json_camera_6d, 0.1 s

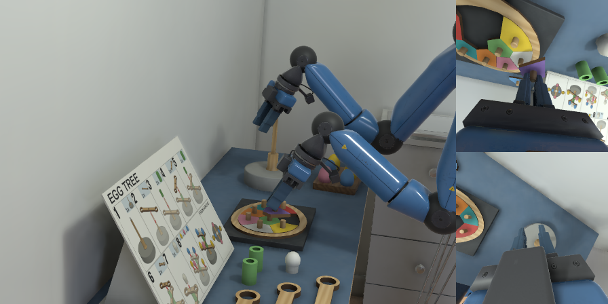R 96 -79 1982, -51 80 32, -39 -55 74, 28. L 110 120 1651, -54 79 28, -10 27 -96, 12. Base. Camera 686, 5 -96 -28
{"right": {"position": [0.096, -0.079, 1.982], "rotation": [-0.767, -0.247, -0.592, -0.393, -0.548, 0.738], "gripper": 0.028}, "left": {"position": [0.110, 0.120, 1.651], "rotation": [0.836, 0.545, 0.070, -0.098, 0.274, -0.957], "gripper": 0.012}, "base": [0.000, 0.000, 0.000]}

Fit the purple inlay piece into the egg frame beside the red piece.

{"right": {"position": [0.096, -0.079, 1.982], "rotation": [-0.767, -0.248, -0.592, -0.394, -0.548, 0.738], "gripper": 0.028}, "left": {"position": [0.116, 0.103, 1.690], "rotation": [0.840, 0.506, 0.195, 0.051, 0.285, -0.957], "gripper": 0.000}, "base": [0.000, 0.000, 0.000]}
